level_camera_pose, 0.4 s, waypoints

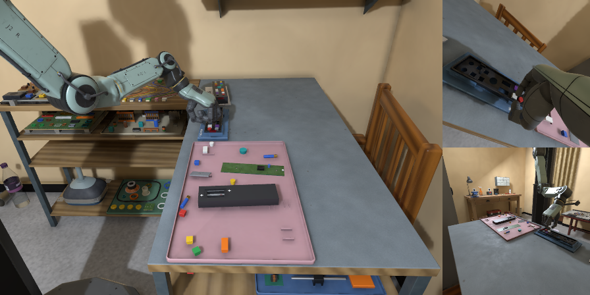R -75 523 1027, 2 100 0, 99 -2 -14, 5, tips 22 39 129, 24 74 131, 8 52 90, -14 48 79. Camera 1359, -2 52 85, 100 3 0
R481631507502600500599498486005t500500500i500500500m500500500r500500500

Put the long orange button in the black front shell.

R485627472502600500599498487005r500500499
